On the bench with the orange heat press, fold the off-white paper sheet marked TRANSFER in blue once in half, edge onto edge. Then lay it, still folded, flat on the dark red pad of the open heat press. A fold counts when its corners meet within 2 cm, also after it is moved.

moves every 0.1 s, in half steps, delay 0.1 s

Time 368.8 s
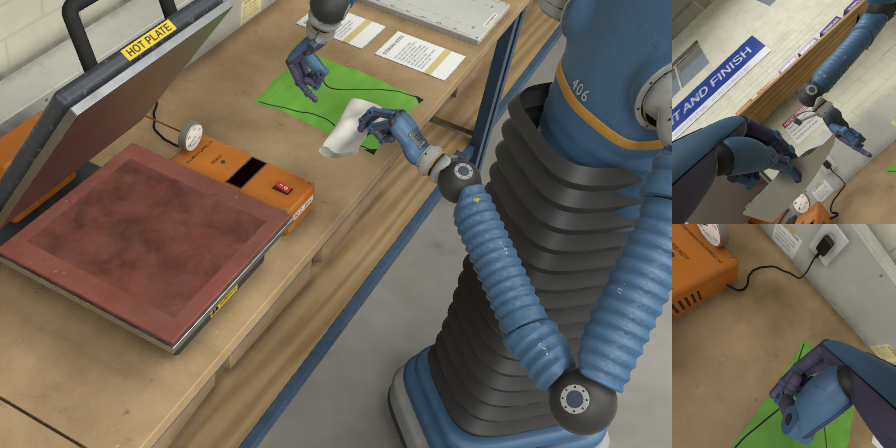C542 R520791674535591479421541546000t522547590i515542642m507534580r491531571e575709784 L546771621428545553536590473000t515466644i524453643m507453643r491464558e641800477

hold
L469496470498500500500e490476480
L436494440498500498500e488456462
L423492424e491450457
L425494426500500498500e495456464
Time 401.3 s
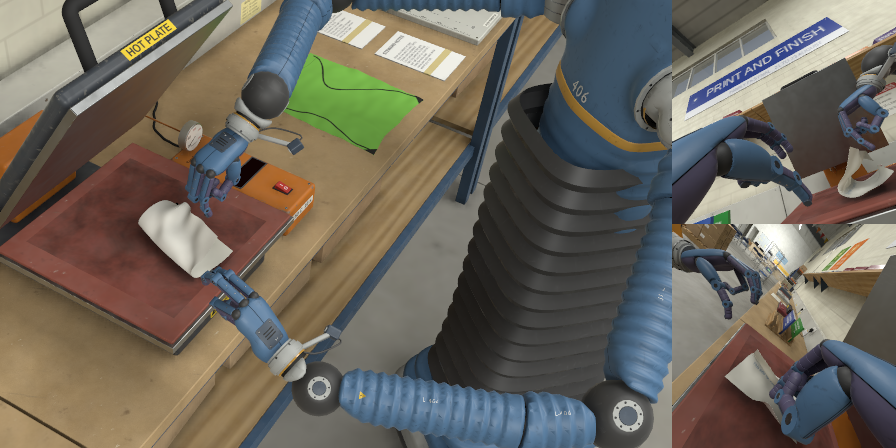C542 R472774552483597480437474427000t522547590i515542642m507534580r491531571e526733701 L481775502432527568538593500056t515494644i523423643m506423642r491469571e645781459

R502496502
hold
hold
R501496504 L501496504
R501496506 L499496506
hold
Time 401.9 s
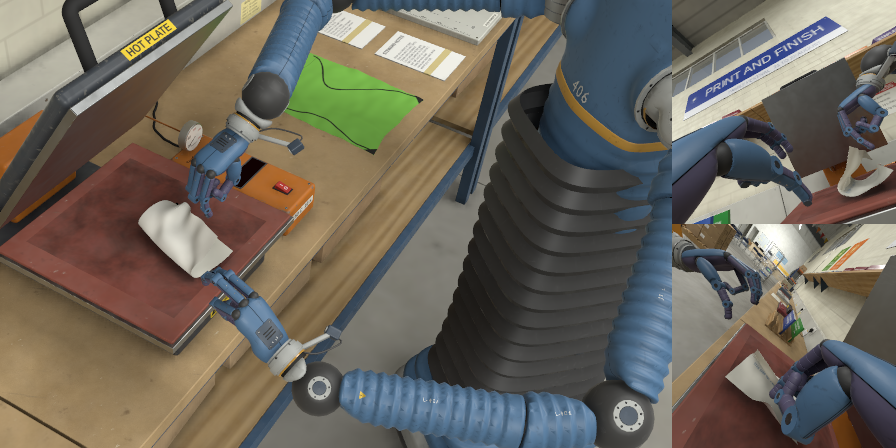C542 R472774552483597480437474427000t522547590i515542642m507534580r491531571e526733701 L481775502432527568538593500056t515494644i523423643m506423642r491469571e645781459

hold
hold
R496474501
R487456495
R466462472498500502500 L503496504
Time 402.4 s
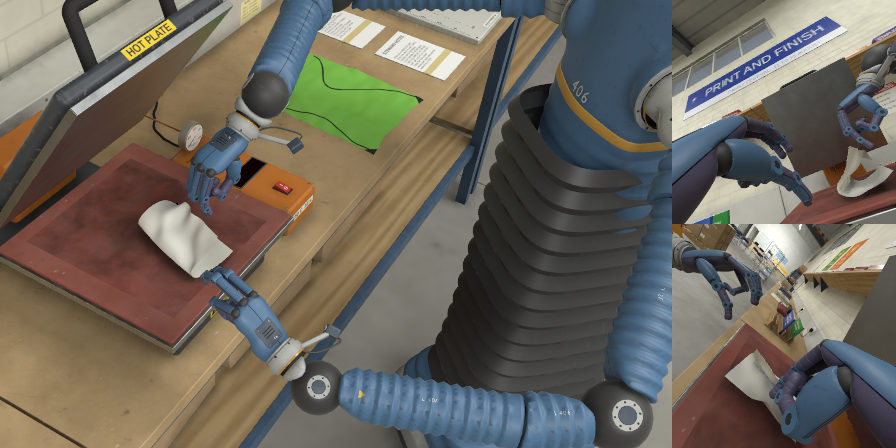C542 R471773553483597480437474427000t522547590i515542642m507534580r491531571e525732701 L481775503432527568538593500056t515494644i523423643m506423642r491469571e645781459

R447486450496500503500
R438498437495500503500 L500498502
R436502438495502505500
R446520448
R459540462
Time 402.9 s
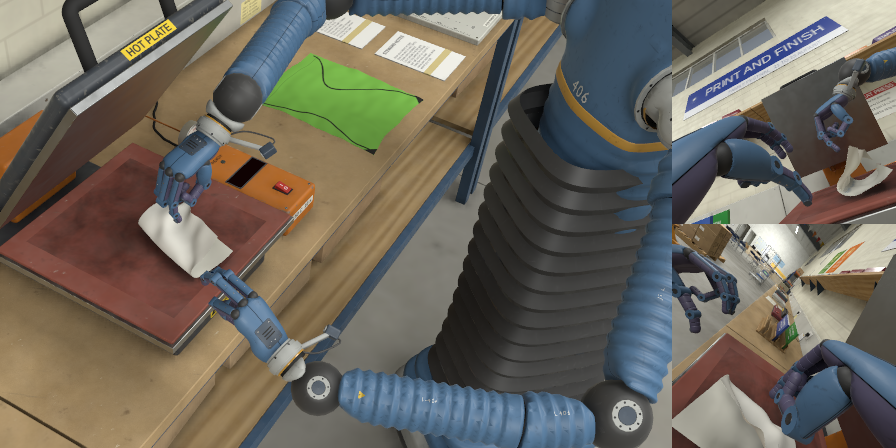C542 R457769540481596478438471428000t522547590i515542642m507534580r491531571e523729686 L481775502432527568538593501056t515494644i523423643m506423642r491469571e645781459

R475554477498500502500
R487556488
R498554498 L501496504
R501544506 L501496504
R511526512
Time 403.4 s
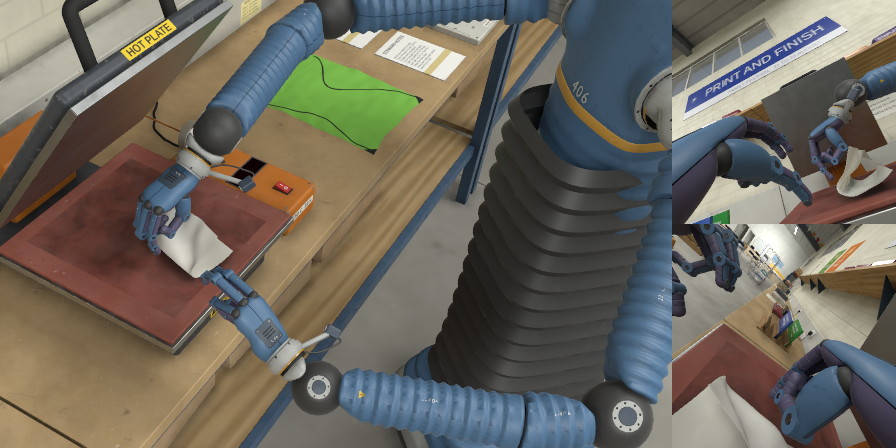C542 R451784533480595477438470428000t522547590i515542642m507534580r491531571e525737677 L481775503432527568538593501056t515494644i523423643m506423642r491469571e645781459

R517508521
R522498528
R525496532
R527496533
R527496533
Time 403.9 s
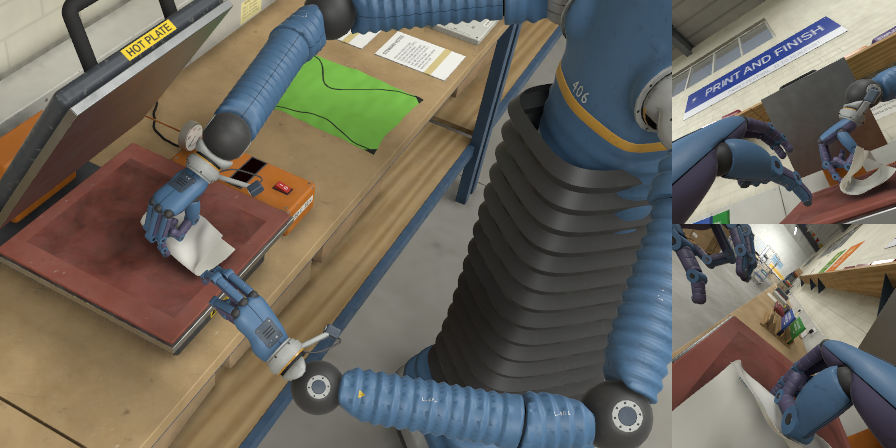C542 R456786539479595477438469428000t522547590i515542642m507534580r491531571e525739685 L481775503432527568538593501056t515494644i523423643m506423642r491469571e645781459

R527498533 L502496502
R526498535
R526496535
R526494535
R528496535
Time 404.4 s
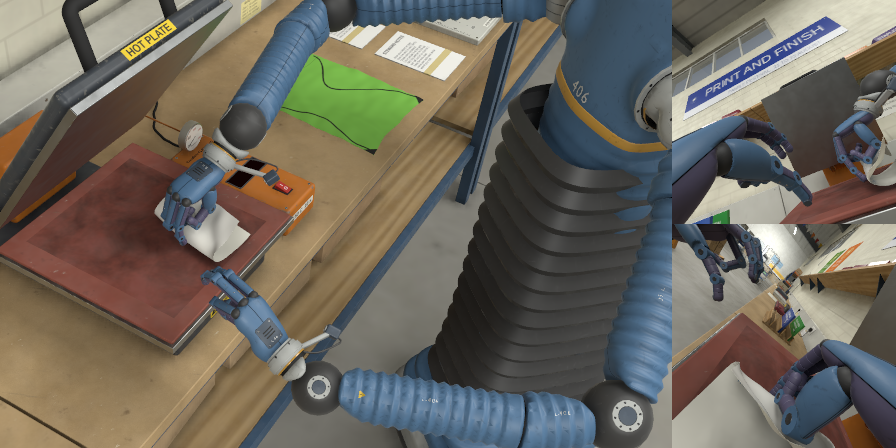C542 R462786547480595477438469428000t522547590i515542642m507534580r491531571e526740696 L481775503432527568538593501056t515494644i523423643m506423642r491469571e645781459

R525496534
R517496521
hold
R502498502 L500496502
hold
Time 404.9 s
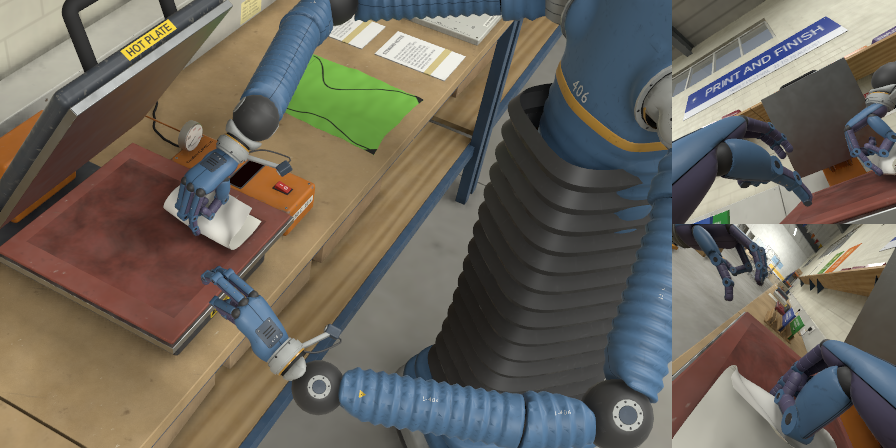C542 R466786552480595477438469428000t522547590i515542642m507534580r491531571e527741701 L481775503432527568538593500056t515494644i523423643m506423642r491469571e645781459

hold
hold
hold
R497478496 L512496516
R494460493 L520494528498500498500
R500436498 L525494532
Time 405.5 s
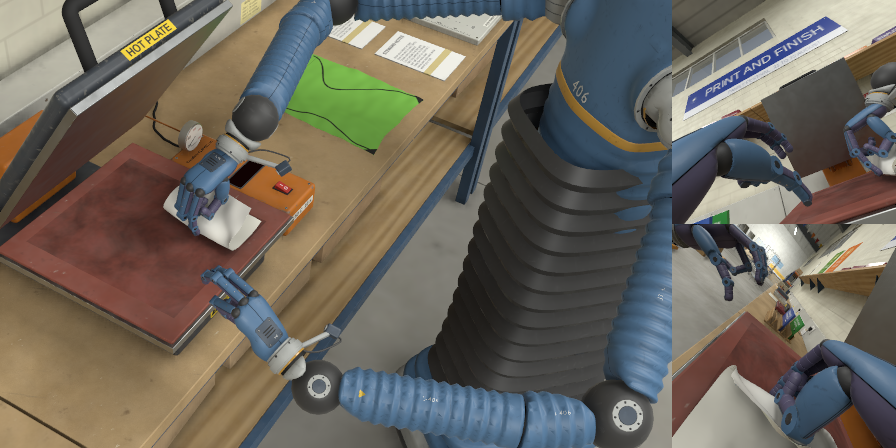C542 R466784552480595477438469428000t522547590i515542642m507534580r491531571e527738700 L482775505432527568538593500056t515494644i523423643m506423642r491469571e647782458

R508424509 L525494532
R524430528498498500500 L525496534
R538446545496494503500 L524494536498502498500
R552470565495492503500 L523496534
R562488573495490503500 L523496534
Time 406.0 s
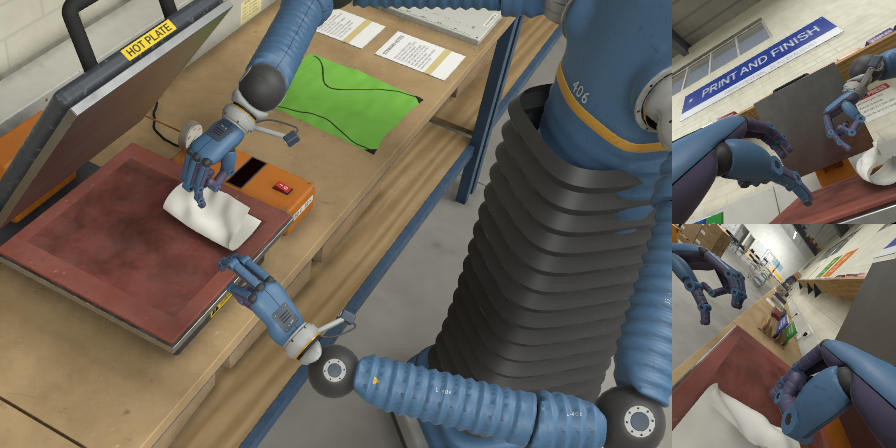C542 R470770556479595475440468427000t522547590i515542642m507534580r491531571e527732706 L488774512433529568539592499056t515494644i523423643m506423642r491469571e651783458

R565502574495488503500 L525496534500500498500
R559508567495490503500 L523494530
R540522543495494503500 L514496518
R520534518496496503500
R507526505498498500500
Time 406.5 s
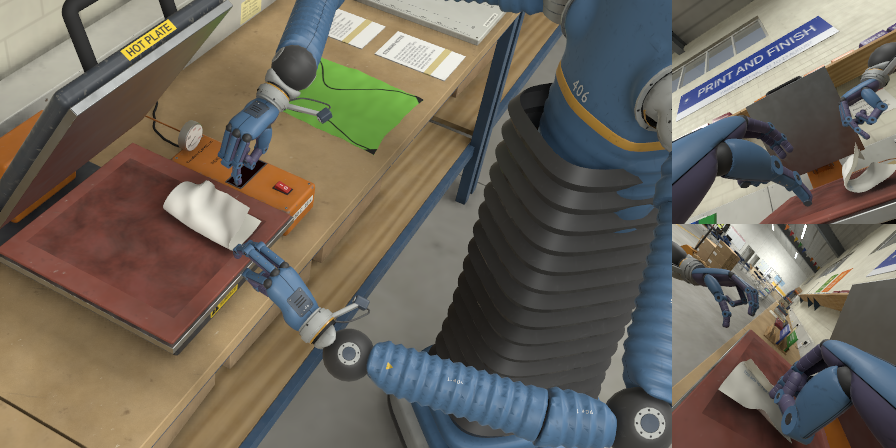C542 R484770572478592469447462424000t522547590i515542642m507534580r491531571e534736727 L494774519433530568540592498056t515494644i523423643m506423642r491469571e655784457

R502510502
L502496502
hold
R503494504
hold
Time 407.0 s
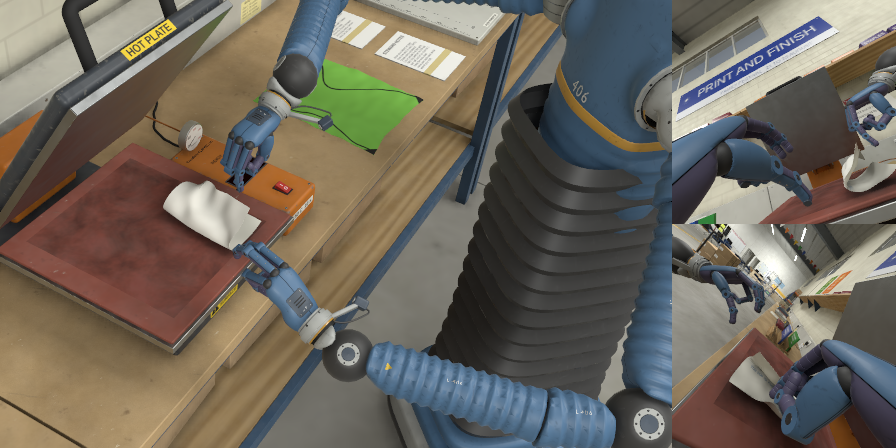C542 R485774572478592468448461424000t522547590i515542642m507534580r491531571e535738728 L493774519433530568540592498056t515494644i523423643m506423642r491469571e655784457

L502496502
hold
L502496502
hold
L502496502
hold
R493496495
R477498480
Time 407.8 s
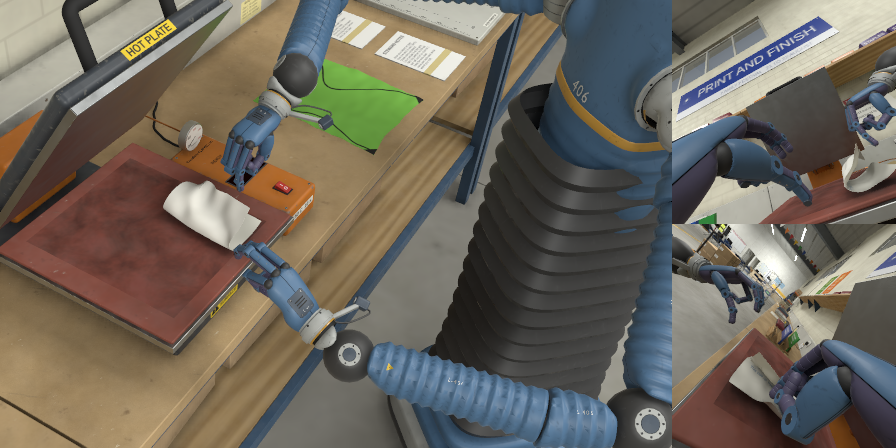C542 R485774572478592468448461424000t522547590i515542642m507534580r491531571e535738728 L494774519433530568540592498056t515494644i523423643m506423642r491469571e656784457

R469496470
R473490467
R479484468 L502496502
R481482469
R479482468
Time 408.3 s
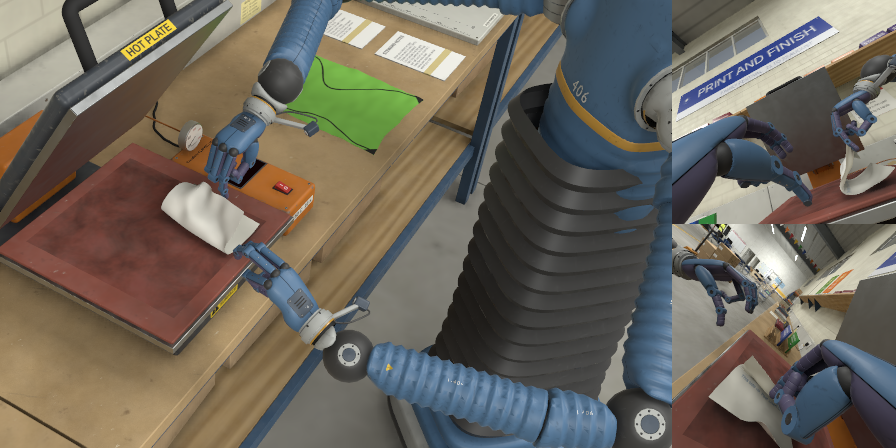C542 R477772563478592468448461424000t522547590i515542642m507534580r491531571e531736718 L494774518433530568540592498056t515494644i523423643m506423642r491469571e656784457

R477486466502500500500
R476490462504500497500
R475490460504500497500
R475492458504500497500
R473496459505500497500
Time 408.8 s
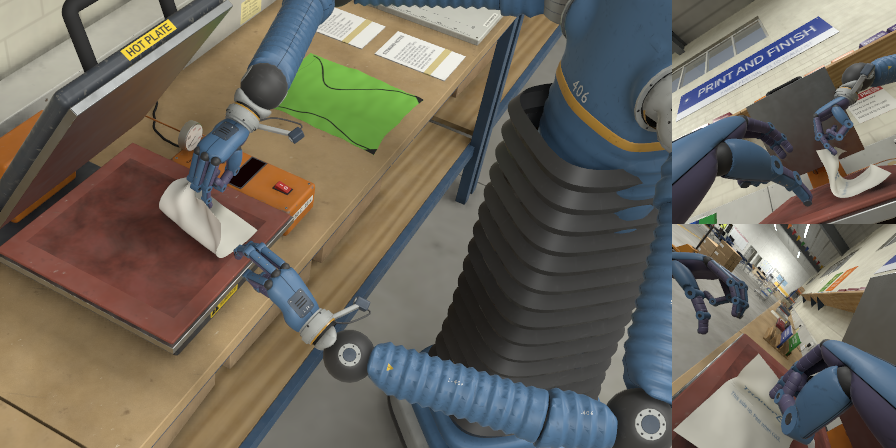C542 R470770552480594471447465423000t522547590i515542642m507534580r491531571e526732705 L494774518433530568540592498056t515494644i523423643m506423642r491469571e656784457

R473498459509500496500
R473500459511500494500
R475506458511502492500
R475512458512502491500
R475516460516500490500
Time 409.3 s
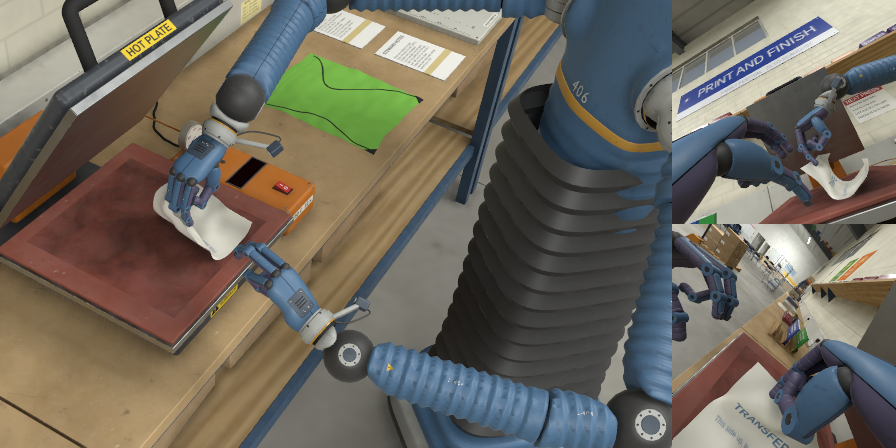C542 R463773541487597480444476420000t522547590i515542642m507534580r491531571e523727687 L494774518433530568540592498056t515494644i523423643m506423642r491469571e656784457

R476520464518500490500
R477522470518500488500
R480524474520500488500
R488518480514500491500
R496506491507500496500
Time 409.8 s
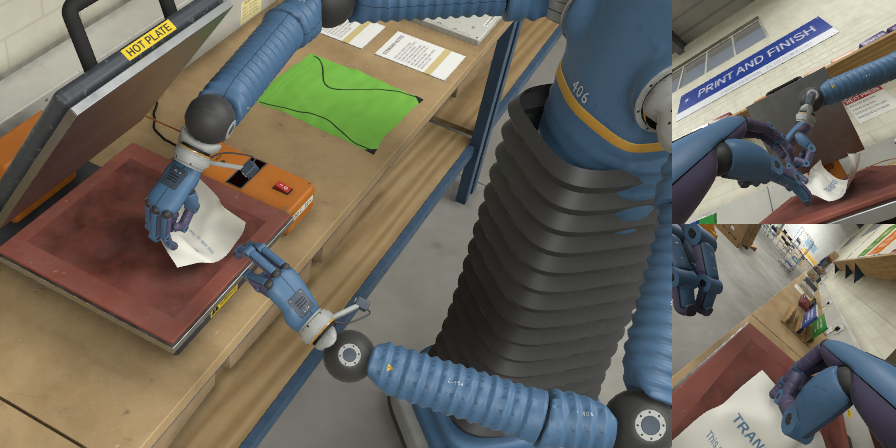C542 R458780533498600496443496418000t522547590i515542642m507534580r491531571e523724667 L494774518433530568540592498056t515494644i523423643m506423642r491469571e656784457

hold
R503494505
hold
hold
hold
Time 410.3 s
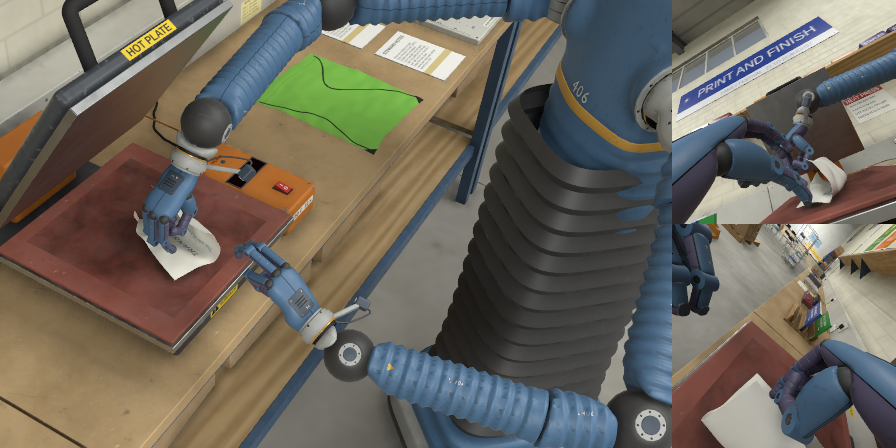C542 R458780533498600497443497418000t522547590i515542642m507534580r491531571e523724667 L494774518433530568540592498056t515494644i523423643m506423642r491469571e656784457

hold
hold
hold
R501496504
hold
R499496504502500500500
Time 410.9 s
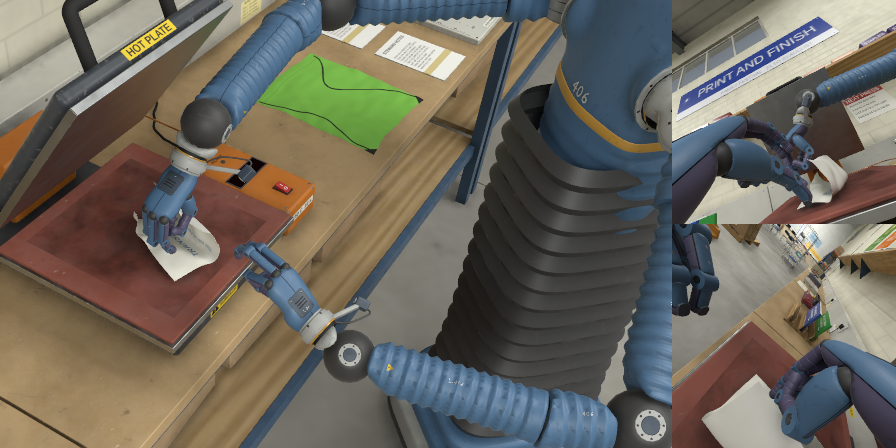C542 R457780533498600497443497418000t522547590i515542642m507534580r491531571e523724667 L494774518433530568540592498056t515494644i523423643m506423642r491469571e656784457

R492498510507500494500
R482500514514500491500
R479500517516500488500
R481502516514500489500
R486506513511500494500e506494460
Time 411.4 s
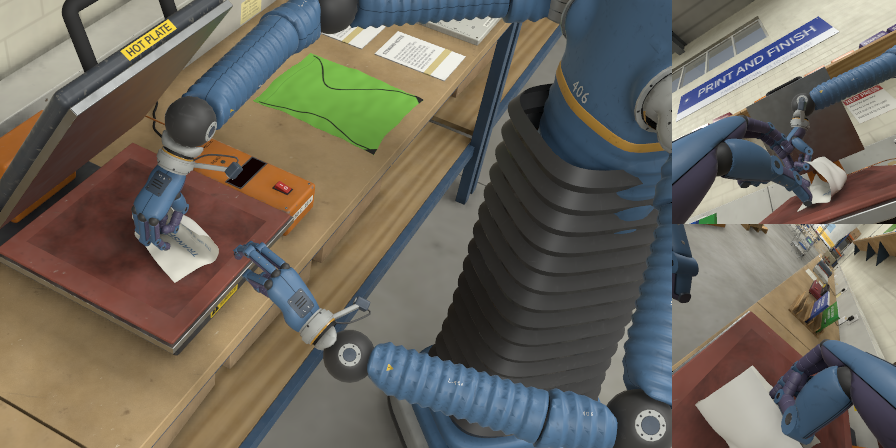C542 R453781537506599508444510418000t522547590i515542642m507534580r491531571e524722660 L494774518433530568540592498056t515494644i523423643m506423642r491469571e656784457

R492510512507500496500e504488469
R498512509
R501512506
R503512505
R503510504
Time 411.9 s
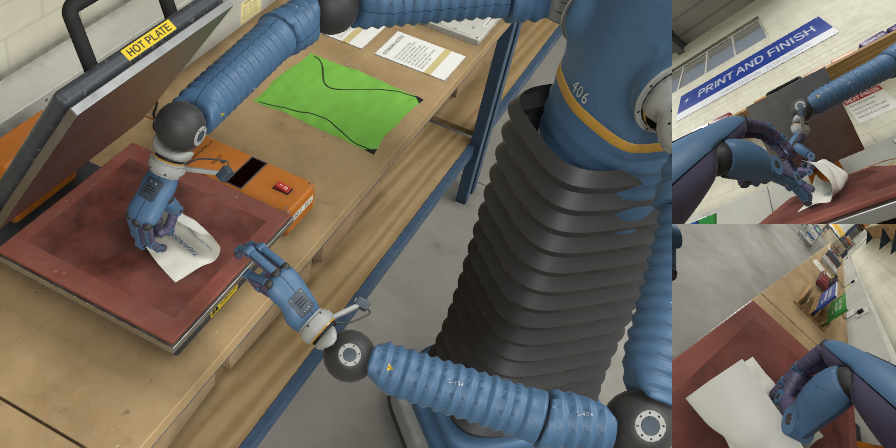C542 R452785538508599512444514418000t522547590i515542642m507534580r491531571e524721658 L494774518433530568540592498056t515494644i523423643m506423642r491469571e656784457

R502508502
R502508502
R501508504e503502485
R501506504
hold
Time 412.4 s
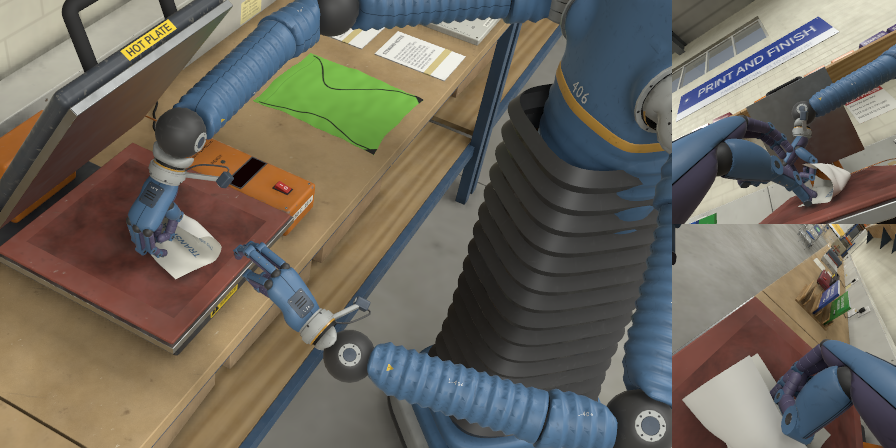C542 R452788538508599512444514418000t522547590i515541642m507534580r491531571e524722657 L494774518433530568540592498056t515494644i523423643m506423642r491469571e656784457

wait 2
R503496504
hold
Ri500501501
hold
R502498502
hold
R502500502
R503502504
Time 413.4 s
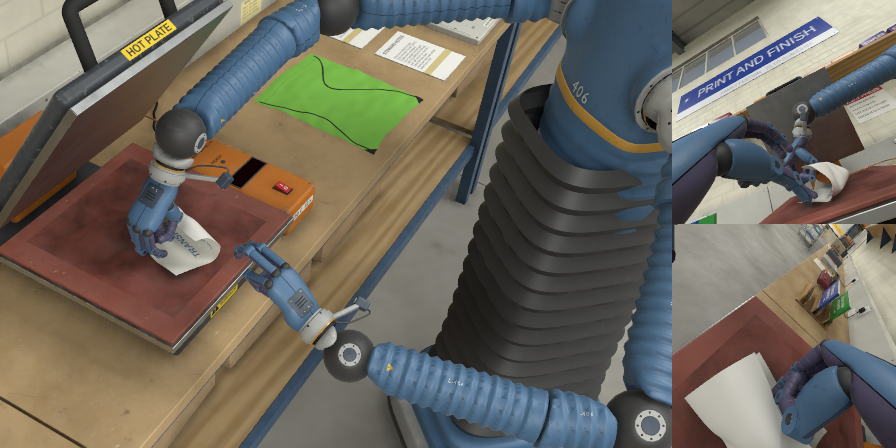C542 R452788538508599511444514418000t522547590i516541642m507534580r491531571e524721657 L494774518433530568540592498056t515494644i523423643m506423642r491469571e656784457

Ri499502500
hold
hold
Ri499503501
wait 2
R503496504
R500494502i499503502
R500492502e503496483
R502490502e503494487
R502488502e503494487
